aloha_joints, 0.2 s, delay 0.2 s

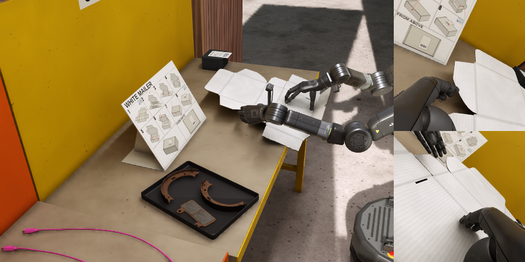R joints 46 14 -46 103 6 -73 34, 580 -21 821, 33 2 -94, 90 28 32, 96, tips 15 -13 123, 21 106 124, 4 107 125, -13 107 122, -28 104 102. L joints 58 16 -1 56 62 -65 29, 721 198 892, 11 -91 -39, -97 -19 17, 96, tips 15 12 123, 21 -106 124, 4 -106 125, -13 -107 122, -28 -104 102. Torso joints 213. Base. Camera 263 1812 1810, 35 -78 -52, -92 -39 -5
[1.010, 0.275, -0.013, 0.974, 1.083, -1.133, 0.502, 1.00, 0.015, 0.012, 0.123, 0.021, -0.106, 0.124, 0.004, -0.106, 0.125, -0.013, -0.107, 0.122, -0.028, -0.104, 0.102, 0.805, 0.253, -0.802, 1.798, 0.098, -1.283, 0.593, 1.00, 0.015, -0.013, 0.123, 0.021, 0.106, 0.124, 0.004, 0.107, 0.125, -0.013, 0.107, 0.122, -0.028, 0.104, 0.102, 0.213, 0.000, 0.000, 0.000]

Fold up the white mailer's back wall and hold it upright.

[0.968, 0.271, 0.028, 1.041, 0.956, -1.073, 0.879, 1.00, 0.015, 0.013, 0.123, 0.021, -0.106, 0.124, 0.004, -0.106, 0.125, -0.013, -0.107, 0.122, -0.028, -0.104, 0.102, 0.711, 0.286, -0.833, 1.854, -0.112, -1.132, 0.660, 1.00, 0.016, -0.011, 0.124, 0.021, 0.106, 0.124, 0.004, 0.106, 0.125, -0.013, 0.107, 0.122, -0.028, 0.104, 0.102, 0.212, 0.000, 0.000, 0.000]
